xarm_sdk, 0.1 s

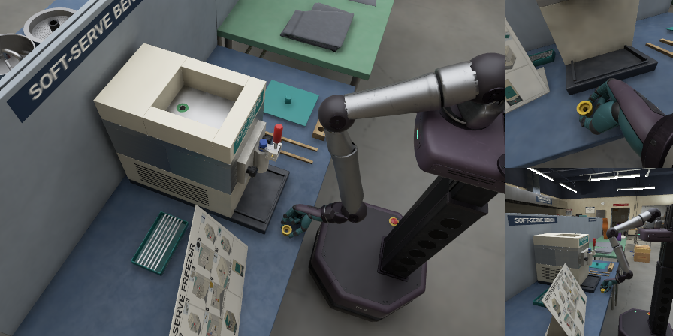R 407 249 13, 41 61 -68, 83 -56 0, 13, tips 16 26 124, 15 64 125, 6 44 71, -10 40 62, -21 39 56. Base. Camera 405 802 1188, 14 -53 -83, -95 -31 4
arm.set_servo_cartesian([406.8, 249.0, 12.5, -179.9, -47.0, 56.2])
arm.set_gripper_position(114)
arm.move_thumb(16.0, 26.2, 123.6)
arm.move_index(15.4, 64.3, 124.5)
arm.move_middle(6.2, 43.8, 70.8)
arm.move_ring(-9.7, 40.0, 62.3)
arm.move_little(-20.7, 39.0, 56.2)
base.move(0.0, 0.0, 0.0)

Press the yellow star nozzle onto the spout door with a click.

arm.set_servo_cartesian([407.3, 248.7, 26.7, -179.9, -47.0, 56.2])
arm.set_gripper_position(2)
arm.move_thumb(16.0, 37.8, 121.1)
arm.move_index(16.8, 53.9, 122.0)
arm.move_middle(6.2, 43.8, 67.8)
arm.move_ring(-9.7, 40.0, 59.5)
arm.move_little(-20.0, 39.5, 54.6)
